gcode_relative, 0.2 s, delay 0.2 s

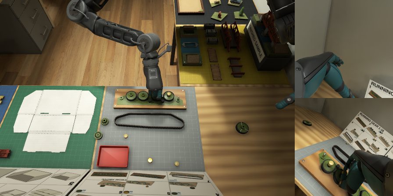R 482 -153 47, 5 1 -100, 99 16 5, 4, tips 18 33 106, 18 59 108, 7 45 63, -10 43 56. L 750 164 371, 59 -51 -63, -73 -67 -15, 96, tips 15 12 123, 21 -106 124, 4 -106 125, -13 -107 122. Base. Camera 926 -165 748, -52 -3 -86, -2 100 -2

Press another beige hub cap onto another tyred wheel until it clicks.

T1 G91 G1 X0.0 Y0.0 Z0.0 A0.0 B0.0 C0.0 S1.4
T1 M100 (middle) 0.0 -0.3 2.2
T1 M100 (ring) 0.0 -1.0 2.1
